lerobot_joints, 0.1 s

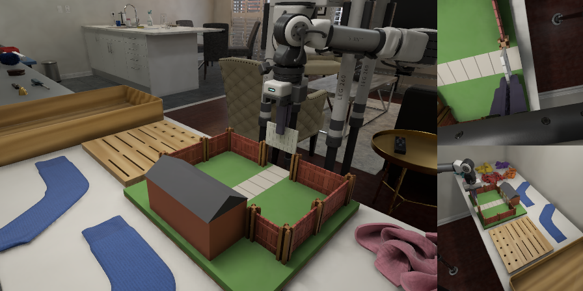R joints -92 89 82 129 86 97 58, 566 173 146, 0 0 -100, -100 8 0, 3. Torso joints 604. Base. Camera 1141 483 406, -67 -60 -43, -67 74 0
{"j1.pos": -92.4, "j2.pos": 88.7, "j3.pos": 81.7, "j4.pos": 129.4, "j5.pos": 85.8, "j6.pos": 97.0, "j7.pos": 57.7, "grip.pos": 3, "t1.pos": 604.4, "forward.pos": 0.0, "left.pos": 0.0, "turn_left.pos": 0.0}

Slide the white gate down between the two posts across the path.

{"j1.pos": -92.4, "j2.pos": 88.4, "j3.pos": 82.5, "j4.pos": 129.4, "j5.pos": 86.4, "j6.pos": 96.7, "j7.pos": 57.7, "grip.pos": 0, "t1.pos": 604.5, "forward.pos": 0.0, "left.pos": 0.0, "turn_left.pos": 0.0}
